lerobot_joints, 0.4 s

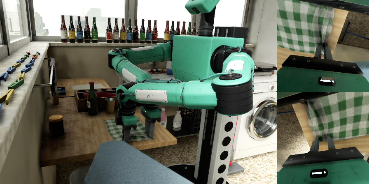R joints 85 -5 -100 93 -96 80 -79, 438 169 14, 1 1 -100, -5 -100 -1, 26. L joints 84 44 -98 107 85 -75 -120, 551 181 14, 0 -9 -100, 5 99 -9, 10. Torso joints 592. Camera 828 925 450, -38 -88 -28, -92 39 3
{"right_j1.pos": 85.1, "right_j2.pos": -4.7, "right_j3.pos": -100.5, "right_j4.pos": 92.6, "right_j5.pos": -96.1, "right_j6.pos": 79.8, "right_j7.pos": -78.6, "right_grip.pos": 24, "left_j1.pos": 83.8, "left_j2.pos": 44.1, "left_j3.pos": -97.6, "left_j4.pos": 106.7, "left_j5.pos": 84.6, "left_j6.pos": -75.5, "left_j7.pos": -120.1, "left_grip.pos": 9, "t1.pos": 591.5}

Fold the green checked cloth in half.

{"right_j1.pos": 85.1, "right_j2.pos": -4.0, "right_j3.pos": -100.7, "right_j4.pos": 93.3, "right_j5.pos": -96.1, "right_j6.pos": 79.8, "right_j7.pos": -78.6, "right_grip.pos": 15, "left_j1.pos": 83.6, "left_j2.pos": 44.1, "left_j3.pos": -97.6, "left_j4.pos": 106.5, "left_j5.pos": 84.6, "left_j6.pos": -75.3, "left_j7.pos": -120.2, "left_grip.pos": 7, "t1.pos": 591.2}
